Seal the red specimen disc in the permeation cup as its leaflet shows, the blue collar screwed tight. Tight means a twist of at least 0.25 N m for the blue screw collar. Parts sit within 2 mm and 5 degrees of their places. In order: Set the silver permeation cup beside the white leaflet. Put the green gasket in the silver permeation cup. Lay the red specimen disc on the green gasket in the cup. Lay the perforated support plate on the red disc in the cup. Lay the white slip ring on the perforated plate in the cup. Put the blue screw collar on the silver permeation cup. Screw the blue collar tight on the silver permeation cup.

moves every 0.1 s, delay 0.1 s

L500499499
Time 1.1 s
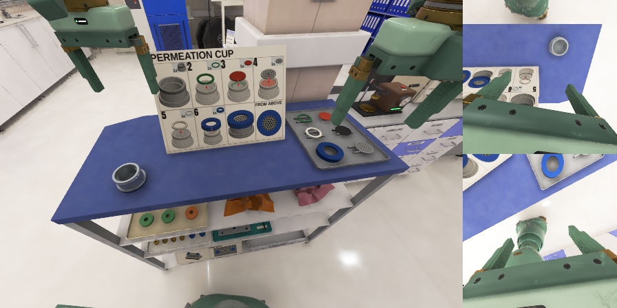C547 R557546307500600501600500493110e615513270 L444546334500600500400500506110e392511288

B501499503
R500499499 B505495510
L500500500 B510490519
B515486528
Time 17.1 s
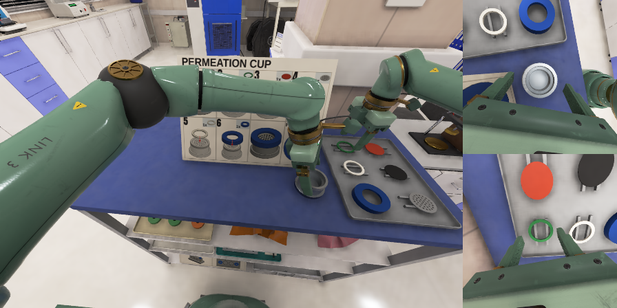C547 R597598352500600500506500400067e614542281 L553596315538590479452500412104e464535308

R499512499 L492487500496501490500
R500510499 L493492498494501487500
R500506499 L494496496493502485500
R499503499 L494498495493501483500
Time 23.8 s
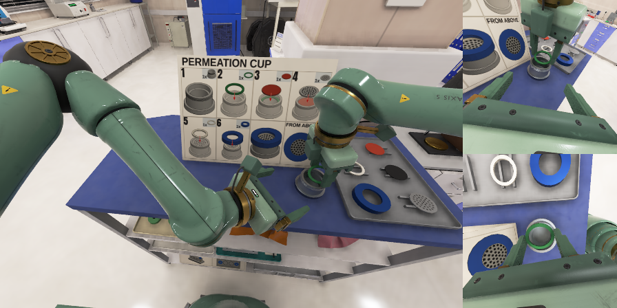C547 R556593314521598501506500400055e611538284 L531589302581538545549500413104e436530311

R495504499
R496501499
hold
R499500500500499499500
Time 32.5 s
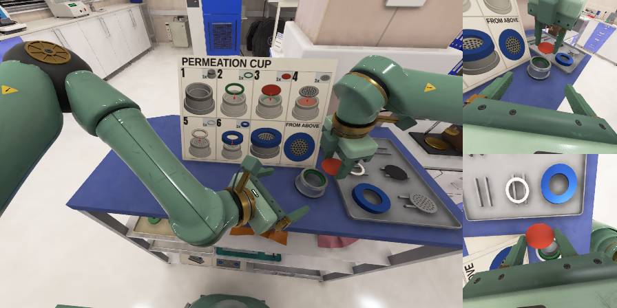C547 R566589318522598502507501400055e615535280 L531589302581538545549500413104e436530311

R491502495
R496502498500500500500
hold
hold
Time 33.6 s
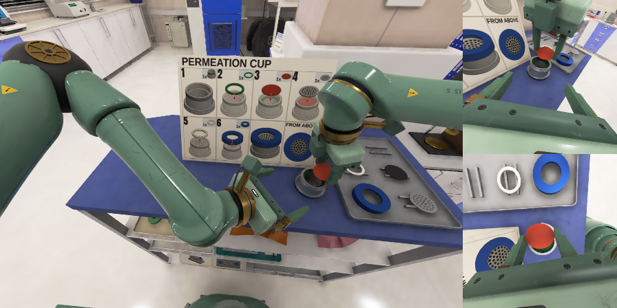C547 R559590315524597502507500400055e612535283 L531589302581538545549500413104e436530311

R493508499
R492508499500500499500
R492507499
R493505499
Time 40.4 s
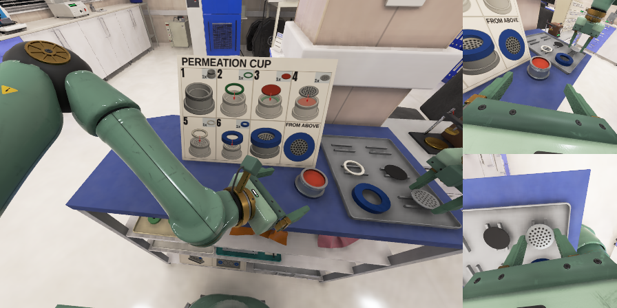C547 R621600301500600500507500400054e637544231 L531589302581538545549500413104e436530311

R456487510500500496500
R450490511500500495500e494490537
R447491511501499495500
R447490512501499495500
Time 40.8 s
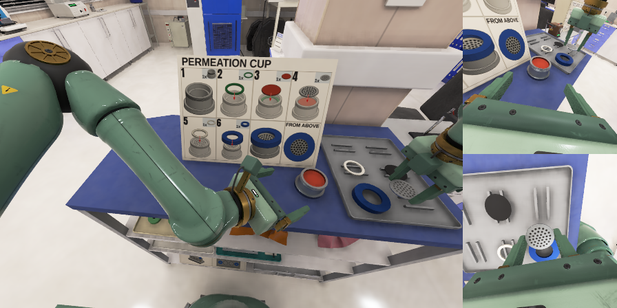C547 R603594305507600500507500400054e635541243 L531589302581538545549500413104e436530311

R446491511500500495500
R446492512500500495500
R447492511501500495500
R450493511501500496500
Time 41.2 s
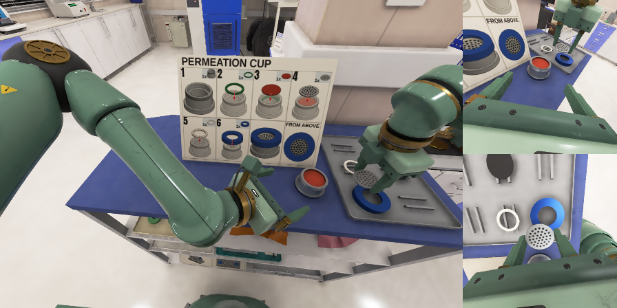C547 R583591309515599501507500400054e627536263 L531589302581538545549500413104e436530311

R457495509500500497500
R466498507500500497500
R479501504
R490502502
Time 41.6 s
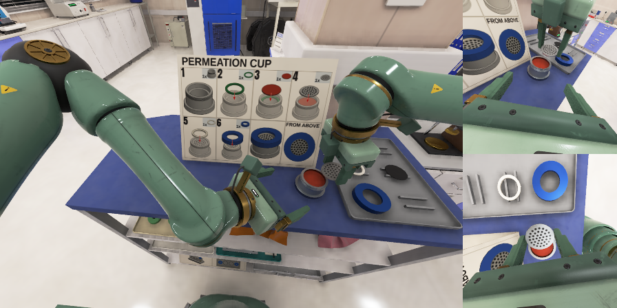C547 R562588314522598501507500400054e614533280 L531589302581538545549500413104e436530311

R496501500
R499500500
hold
hold
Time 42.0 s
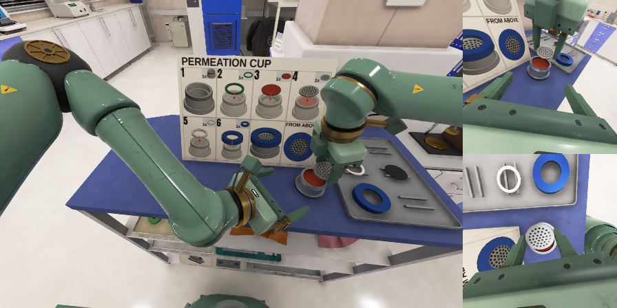C547 R559589315522598502507500400054e612534283 L531589302581538545549500413104e436530311

hold
R499501499
R497503499
R495506499
R493509499500499500500
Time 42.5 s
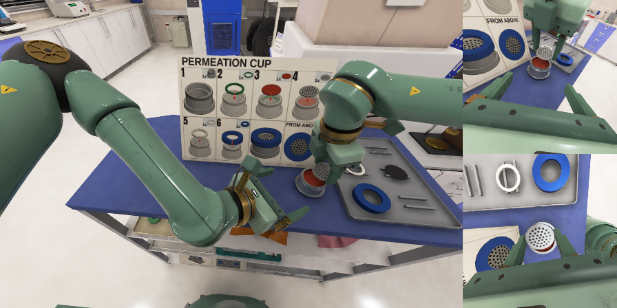C547 R558590315522598502507500400054e612534283 L531589302581538545549500413104e436530311

R492510499
R492508499
R493505499
R495503499
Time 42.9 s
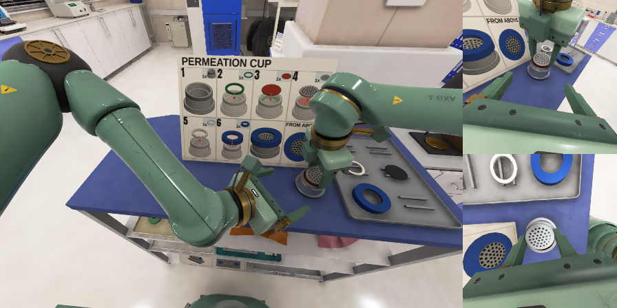C547 R555594314522597502508500400054e610536285 L531589302581538545549500413104e436530311

R496501499
hold
hold
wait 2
R499499499500500500514
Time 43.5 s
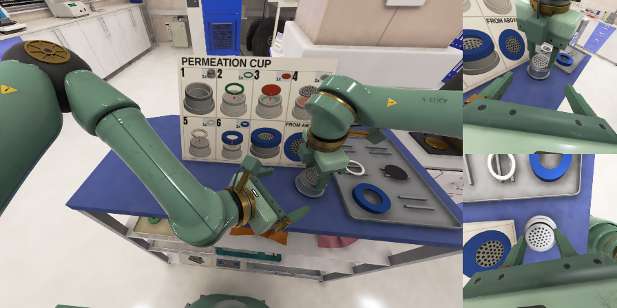C547 R554595314522597502507500400054e609537286 L531589302581538545549500413104e436530311

R499499499500500500512
hold
hold
hold
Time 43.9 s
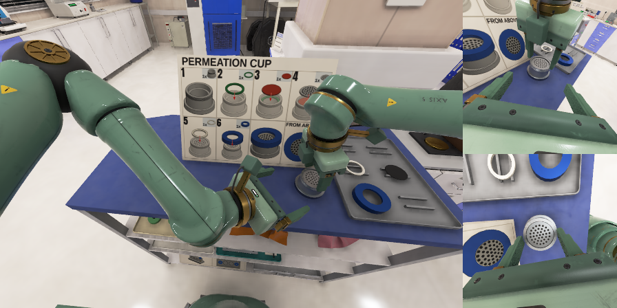C547 R554594314522597502507500400066e609537286 L531589302581538545549500413104e436530311

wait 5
R500496500
R501493500
R507490502500500501500
R516489505499500503500
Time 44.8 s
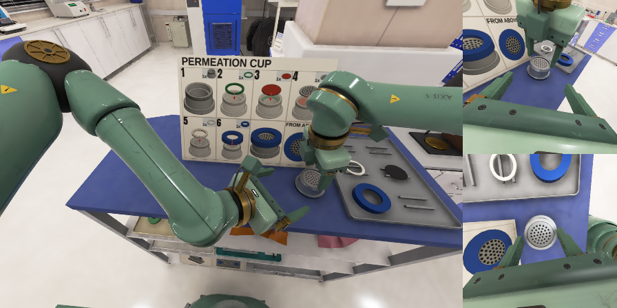C547 R554593314522598502508500400066e609536286 L531589302581538545549500413104e436530311

R528491510499500505500
R537495514500500506500
R544499516500500507500
R548501517500500508500
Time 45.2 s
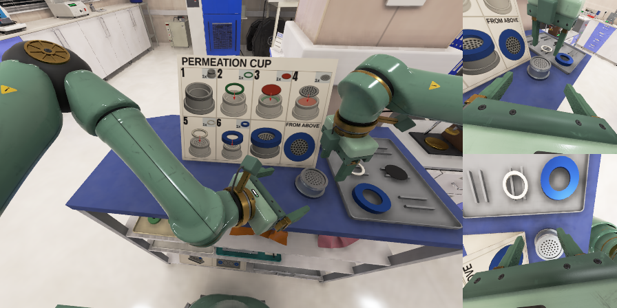C547 R567590319515599501508500400066e616535278 L531589302581538545549500413104e436530311

R549503517499500508500
R545504516500500507500
R537506513500501505500
R528506510500501504500
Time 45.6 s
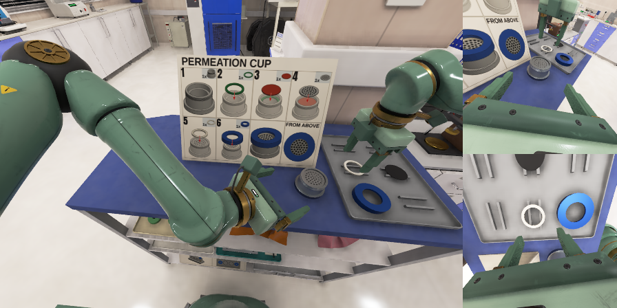C547 R587591326503600500508500400066e625538267 L531589302581538545549500413104e436530311

R517506506
R507505502500500501500
R502503500
hold
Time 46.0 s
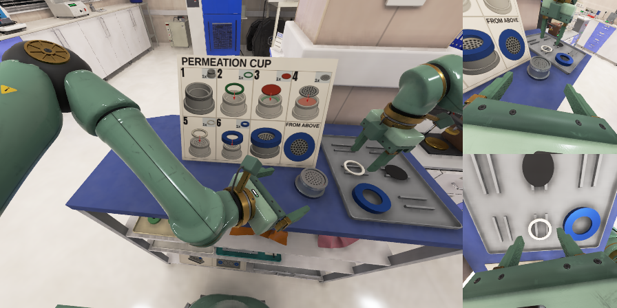C547 R593594328500600499507499400066e627539265 L531589302581538545549500413104e436530311

hold
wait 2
R499502500
R499505500
R499509499
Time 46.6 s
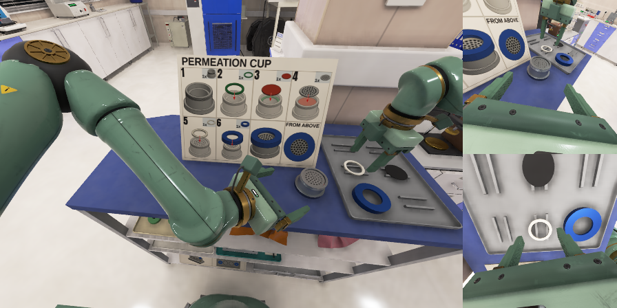C547 R593594328500600500507500400066e627540265 L531589302581538545549500413104e436530311

R498513499
R498516499501500500500
R499515500
R499511500
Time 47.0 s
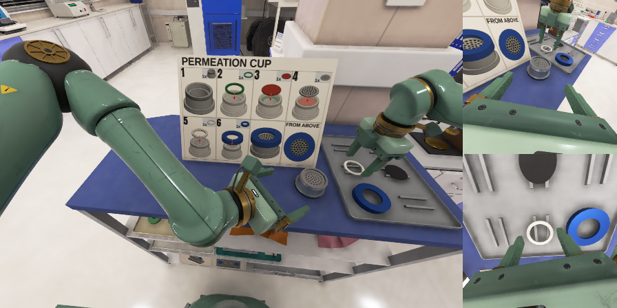C547 R592601328500600500507500400066e627542265 L531589302581538545549500413104e436530311

R499507500
hold
hold
R500499499500500500482
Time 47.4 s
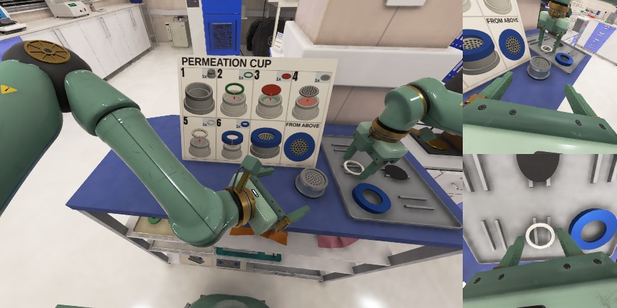C547 R592603329500600500507500400066e627544265 L531589302581538545549500413104e436530311

hold
hold
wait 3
R500496500
R500492500
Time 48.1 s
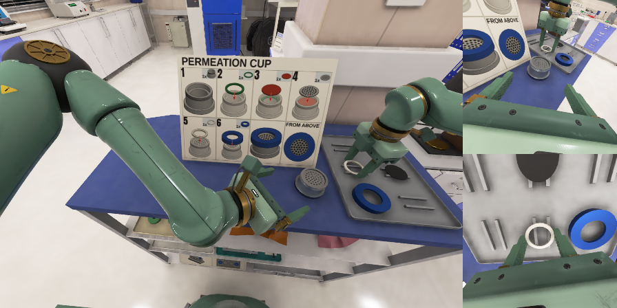C547 R592603328500600500507500400054e627544265 L531589302581538545549500413104e436530311

R499485499500499500500
R496479498
R489477496500496499500
R480478492501493498500
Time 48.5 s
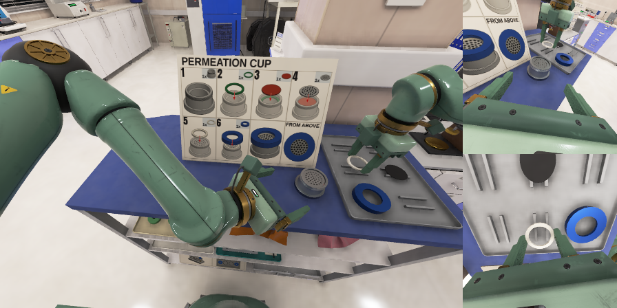C547 R591596328500600500508500400054e627541265 L531589302581538545549500413104e436530311

R468483488501489497500
R458487485501486497500
R452491483501484496500
R451494482501484496500
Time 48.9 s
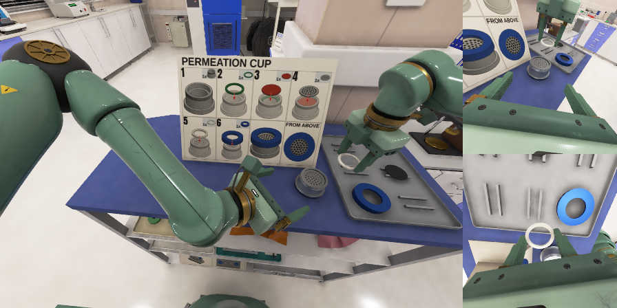C547 R579590324504600502523501403054e624538268 L531589302581538545549500413104e436530311

R458497484500486497500
R467499487500489498500
R479501492500492498500
R489502495500496499500
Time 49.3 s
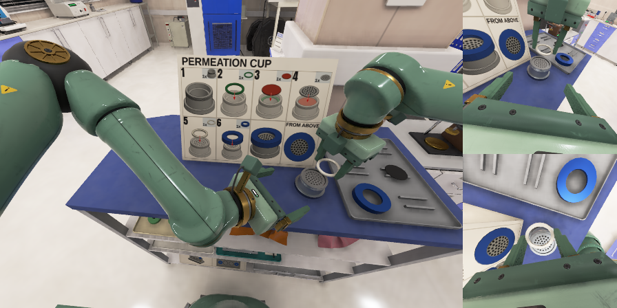C547 R561589317509599505543500410054e618535276 L531589302581538545549500413104e436530311

R496502498
hold
hold
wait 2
R498501499
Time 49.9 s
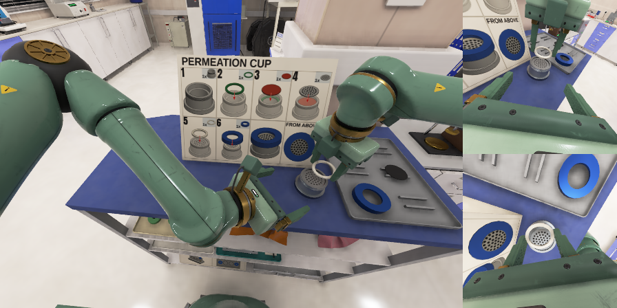C547 R559590316509599505545500411054e617535278 L531589302581538545549500413104e436530311

R497503498
R495506497
R493508496
R492508496
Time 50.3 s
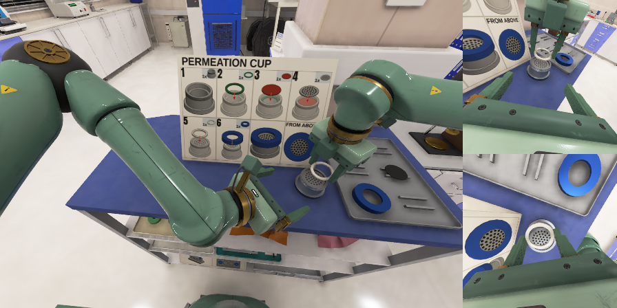C547 R558591316509599505545500411054e616536279 L531589302581538545549500413104e436530311

R492508496
R494506496
R495503497
R497500498
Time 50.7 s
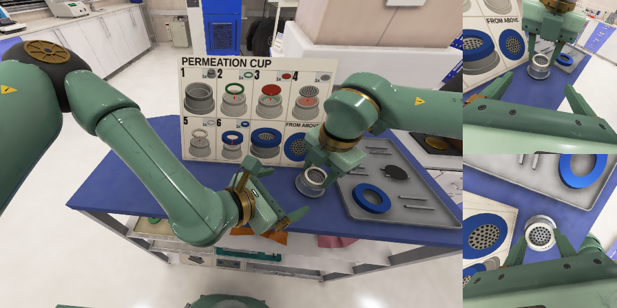C547 R555594315510599505545500411054e615538281 L531589302581538545549500413104e436530311

R498500499
hold
hold
hold
R499499499500500500515
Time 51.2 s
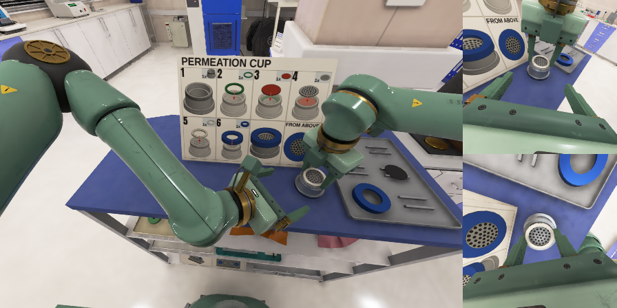C547 R554595314510599505545500411054e614538281 L531589302581538545549500413104e436530311

R499499499500500500512
hold
hold
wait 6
R500496500 L504501502
